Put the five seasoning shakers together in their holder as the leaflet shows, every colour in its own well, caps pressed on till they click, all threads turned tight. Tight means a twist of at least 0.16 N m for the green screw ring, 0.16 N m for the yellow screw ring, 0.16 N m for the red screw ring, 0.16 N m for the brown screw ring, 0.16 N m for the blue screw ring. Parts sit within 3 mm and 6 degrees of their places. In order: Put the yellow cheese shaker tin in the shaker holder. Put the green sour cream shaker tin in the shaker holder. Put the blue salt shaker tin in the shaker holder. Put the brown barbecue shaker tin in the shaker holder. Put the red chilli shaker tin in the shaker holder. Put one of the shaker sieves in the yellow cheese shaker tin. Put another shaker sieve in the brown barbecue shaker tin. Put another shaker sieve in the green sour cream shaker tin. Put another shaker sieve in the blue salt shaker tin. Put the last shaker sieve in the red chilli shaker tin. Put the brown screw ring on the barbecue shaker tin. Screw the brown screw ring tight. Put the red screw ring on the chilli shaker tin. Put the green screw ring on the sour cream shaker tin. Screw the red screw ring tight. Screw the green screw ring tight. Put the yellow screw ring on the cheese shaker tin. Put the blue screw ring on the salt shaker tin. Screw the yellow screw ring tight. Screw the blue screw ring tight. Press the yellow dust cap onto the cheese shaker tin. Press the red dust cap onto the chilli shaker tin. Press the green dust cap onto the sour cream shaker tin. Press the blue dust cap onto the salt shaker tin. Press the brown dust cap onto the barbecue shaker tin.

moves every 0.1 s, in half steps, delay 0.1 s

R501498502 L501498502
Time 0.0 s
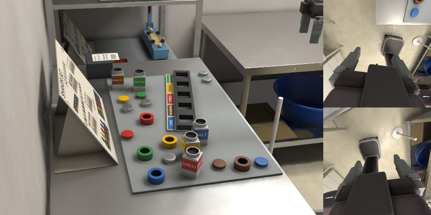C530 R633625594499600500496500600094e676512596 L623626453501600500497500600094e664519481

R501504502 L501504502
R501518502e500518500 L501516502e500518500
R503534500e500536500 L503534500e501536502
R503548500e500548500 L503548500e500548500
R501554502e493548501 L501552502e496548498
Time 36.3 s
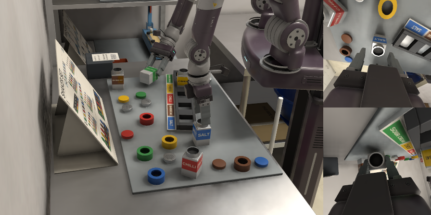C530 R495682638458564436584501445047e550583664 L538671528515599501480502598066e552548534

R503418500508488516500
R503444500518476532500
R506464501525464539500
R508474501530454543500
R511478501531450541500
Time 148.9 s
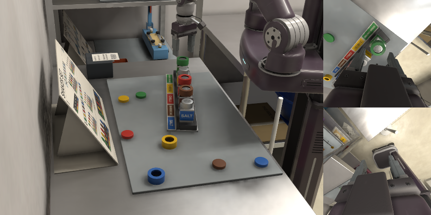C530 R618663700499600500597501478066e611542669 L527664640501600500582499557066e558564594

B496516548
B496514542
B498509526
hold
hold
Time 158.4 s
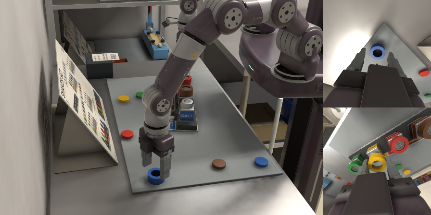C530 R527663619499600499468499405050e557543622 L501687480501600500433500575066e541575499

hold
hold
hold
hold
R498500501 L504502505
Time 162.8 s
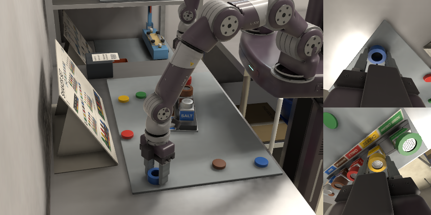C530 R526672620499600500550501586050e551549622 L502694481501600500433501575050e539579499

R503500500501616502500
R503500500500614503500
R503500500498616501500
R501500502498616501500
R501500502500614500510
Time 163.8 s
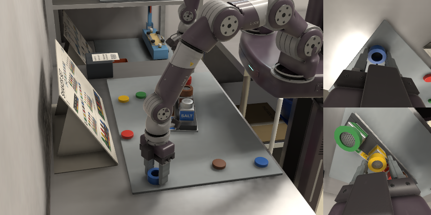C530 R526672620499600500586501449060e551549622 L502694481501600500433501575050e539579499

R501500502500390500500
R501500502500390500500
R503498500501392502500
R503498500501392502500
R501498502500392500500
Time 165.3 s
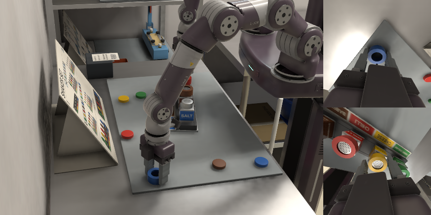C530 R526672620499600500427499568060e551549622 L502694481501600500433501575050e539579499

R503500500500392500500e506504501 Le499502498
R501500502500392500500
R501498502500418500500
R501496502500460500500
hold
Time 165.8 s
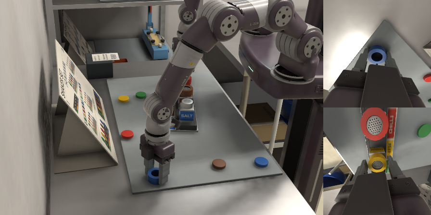C530 R526672620499600500402499483060e551549622 L502694481501600500433501575050e539579499

hold
hold
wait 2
R503500500 L502498499
hold
hold
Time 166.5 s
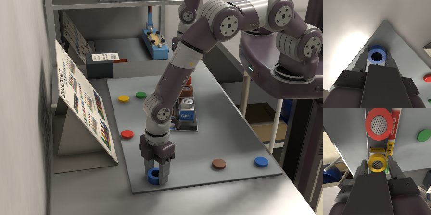C530 R526672620499600500402499479060e551549622 L502694481501600500433501575050e539579499

R503498500500500500487
hold
hold
R501500502
R501500502500500500490 L503498500500500500490
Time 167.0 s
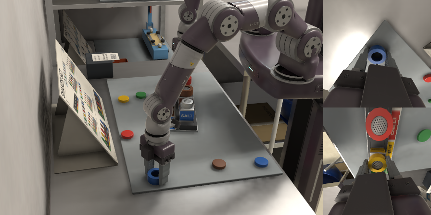C530 R527672620499600500402499479051e552549622 L502694481501600500433501575050e539579499

R501500502500526500490 L506486511500492500500
R501500502500568500490 L512464527500480500500
R501500502498596501500 L520450556500462500500
R501500502498604501500 L531446585500442500500
R501500502500606500500 L540448605502430499500
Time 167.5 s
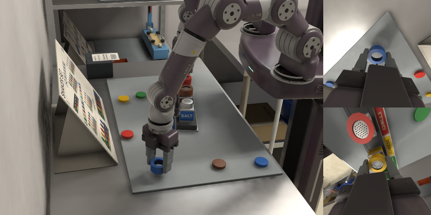C530 R526672620499600500404499529050e551549622 L505687489500600499420501560050e541573503

R503500500500606500500 L542450613503424500500
R503500500500606500500 L542452613503422500500
R503500500500604500500 L543454612503424497500
R503500500500604500500 L543454612503424497500
R503500500500604500500 L542454613503424500500
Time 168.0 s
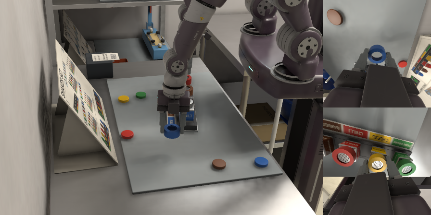C530 R526672620499600500469499595050e551549622 L515674517501600499400500496050e548557521

R503500500498606501500 L542454613503424500500
R503500500498608501500 L543452615503422500500
R503502500497606500500 L543462612504424499500
R503502500499604498500 L543478609503428497500
R504500499499606498500 L533500584503446497500
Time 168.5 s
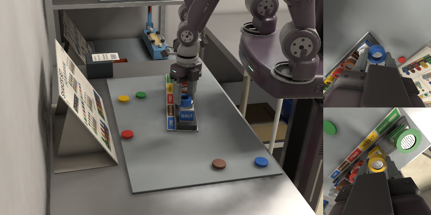C530 R526673620498600500560501580050e551549622 L525664546500600499425499434050e559546538

R503500497500604500500 L518524547503472500500
R503500497500606500500 L508528519
R503500497500606500500
R503502497498606501500
R503502497498604501500
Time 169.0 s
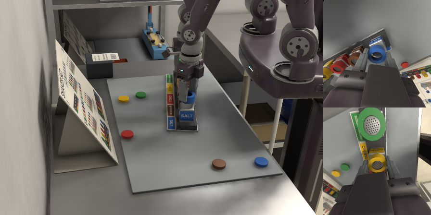C530 R526673620499600501600501498050e551549621 L528667555500600500439500421050e559548545

R502502499498606501500
R502502499497606500500
R502500499498586501500
R500500497500560500500
R500500497500538500500
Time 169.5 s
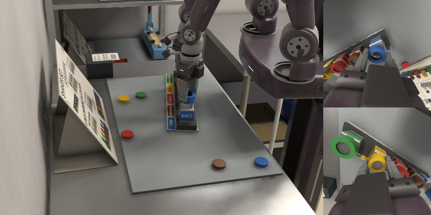C530 R527673621499600500563501422050e551549622 L528667555500600500439500421050e559548545

R502500499498524501500
R502500499498520501500
R500500497500520500500
R500500497500516500500
R502500499498510501500
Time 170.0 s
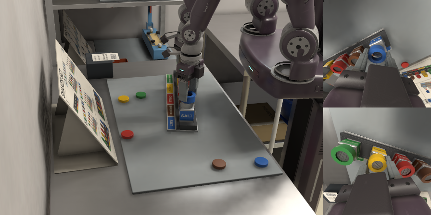C530 R527673620499600500545501411050e551549622 L528667555500600500439500421050e559548545

R502500499498508501500
R500500497500508500500
R500500497500506500500
R502500499498506501500
R502500499498508501500
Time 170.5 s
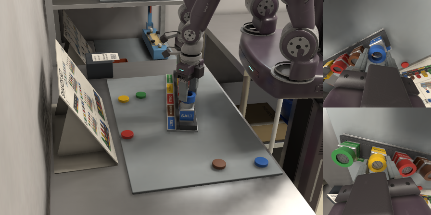C530 R527673620499600500539501408050e551549621 L528667555500600500439500421050e559548545

R502500499500508500500
R500500497500506500500
R502498499500500500500
hold
hold
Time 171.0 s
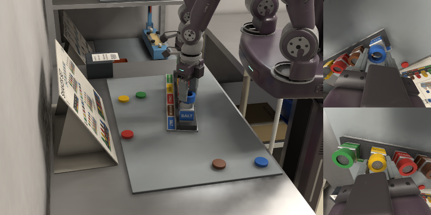C530 R527673620499600500536501407050e551549621 L528667555500600500439500421050e559548545

hold
hold
R503498500500498500516
L503500495
L502502490
L501504492499500498500
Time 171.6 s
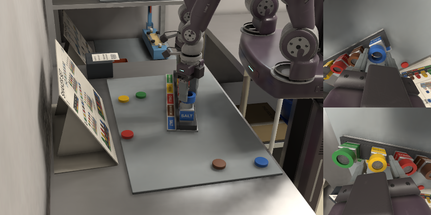C530 R527673621499600500537501407066e551549622 L528668555500600500439500421050e559548545

L502508496
L502508499500500500500
L502498499
hold
hold
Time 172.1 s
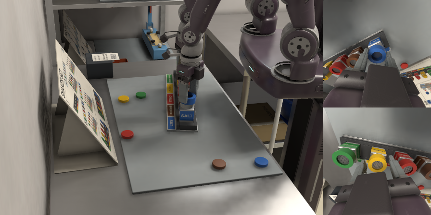C530 R527673621499600500537501407066e551549622 L528668554501600500439500421050e558548544

hold
hold
hold
L504494499
L503492500
hold
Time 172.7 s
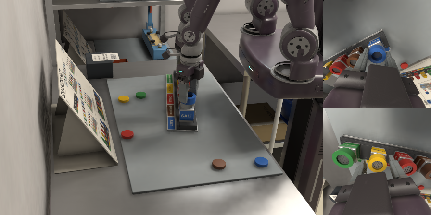C530 R527673621499600500537501407066e551549622 L528668554501600500439500421050e559548544

L502496499
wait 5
L502500499
hold
hold
hold
hold
L501500502
L501504502
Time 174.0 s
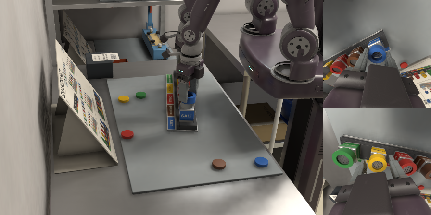C530 R527673621499600500537501407066e551549622 L528667554501600500439500421050e559548544

L500506500
L502508499
L502498499
hold
hold
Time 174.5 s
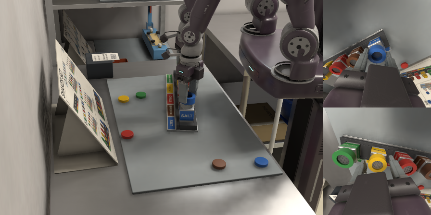C530 R527673621499600500537501407066e551549622 L528668554501600500438500421050e558548544

hold
hold
hold
hold
L503494500
L503492500
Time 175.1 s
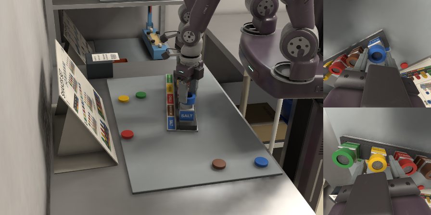C530 R527673621499600500537501407066e551549622 L528668554501600500439500421050e558548544

L502492499
L502496499
hold
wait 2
L503500500
L503504500
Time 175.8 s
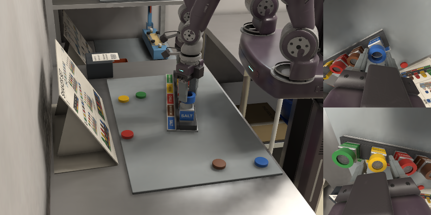C530 R527673621499600500537501407066e551549622 L528667554501600500439500421050e559548544

L502506499
L502508499
L502508499
L502498499
hold
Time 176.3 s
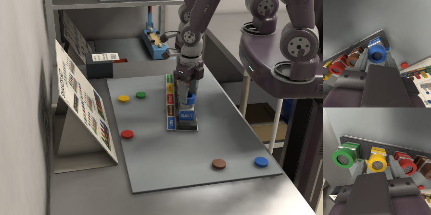C530 R527673621499600500537501407066e551549622 L528668554501600500438500421050e558548544

hold
hold
hold
hold
L503494500
L503490500
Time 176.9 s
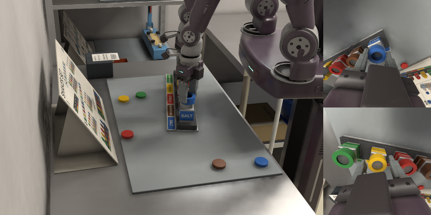C530 R527673621499600500537501407066e551549622 L528668554501600500439500421050e558548544

L502490499
hold
hold
hold
L503500500
L501502502499500498500
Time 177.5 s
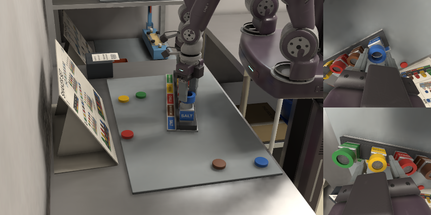C530 R527673621499600500537501407066e551549622 L528667554501600500439500421050e559547544

L501504502
L500506500
L500508500
L502508499
L502508499
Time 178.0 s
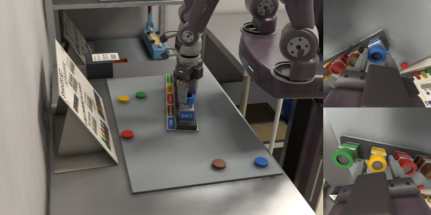C530 R527673621499600500537501407066e551549622 L527669554502600499439500421050e558549545

L502508499
L503508500
L503508500
L502498499
hold
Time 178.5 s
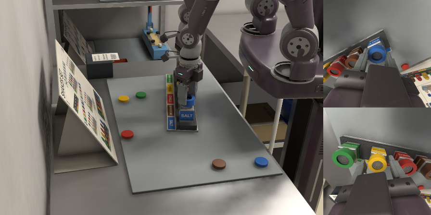C530 R527673621499600500537501407066e551549622 L528670554502600499438500421050e557550545

hold
hold
hold
hold
L503498500500500500510
L503498500500500500506
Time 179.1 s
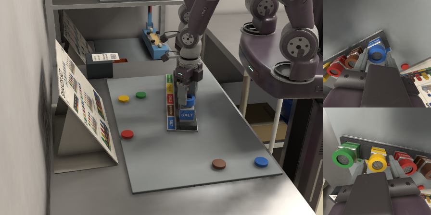C530 R527673621499600500537501407066e551549622 L528670554502600499439500421051e557550545

hold
hold
L502498499501500502491
hold
R502488499 L500500500500514500490
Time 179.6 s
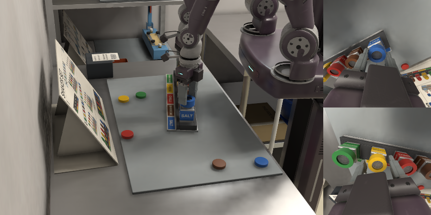C530 R527673621499600500537501407066e551549622 L528670554501600499439500421050e557550545

R502460499 L500500500500554500490
R491440495500488500490 L502500499502594499490
R465442485500452500500 L502500499503612500500
R440462474500416500500 L502500499501614502500
R424492467500398500500 L500500500500614500500
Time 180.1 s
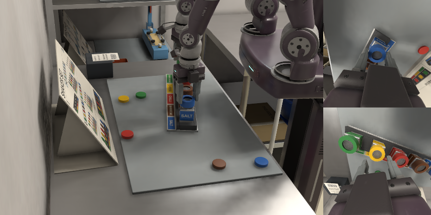C530 R522662619499600500557501418056e556543621 L528670554502600500403501477050e557550545

R418514466499392498500 L500500500500614500500
R418524466500390500500 L500500500502614499500
R418526466498390501500 L500500500502616499500
R418528464498390501500 L502500499503616500500
R418528464498390501500 L503500500503614500500
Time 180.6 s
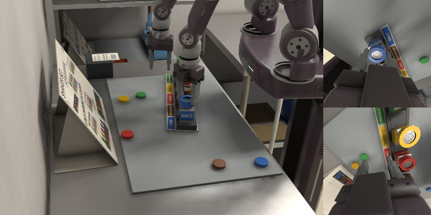C530 R501667610500600500600500501056e544552616 L527670554502600499431502572050e557550545

R418528464498390501500 L503500500500614500500
R418528466498390501500 L501500502500616500500
R418530466500390503500 L501500502502616499500
R421536467500388503500 L502500499502616499500
R426546470498388501500 L503500500502616499500
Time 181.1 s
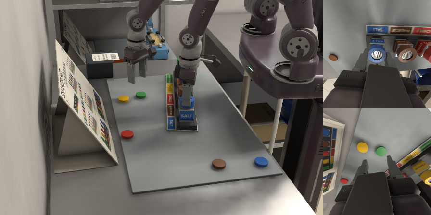C530 R479675600500600500553499585056e531568611 L527671554502600499527501596050e557550545

R438554476498402501500 L503500500502614499500
R460556483498438501500 L503500500502616499500
R482546491498472504500 L503500500502616499500
R495524497 L503500500500616500500
R500506500500500503500 L503500500500614500500
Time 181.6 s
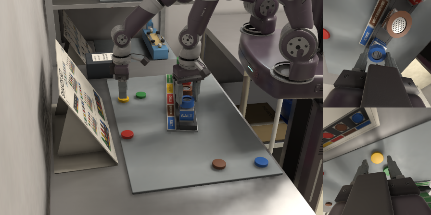C530 R468687596500600500496500600056e522587608 L527671554502600500597498524050e557550545

L503502500500614500500
L503500500502600499510
L503500500500560500500
L502500499500522500500
hold
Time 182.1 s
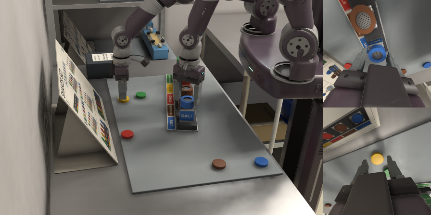C530 R468688596500600500496500600056e522587608 L528671554501600499586498449060e556550545

L502498499500486500500
L503498500500446500500
L503500500498410501500
L502500499498394501500
L502500499500394500500
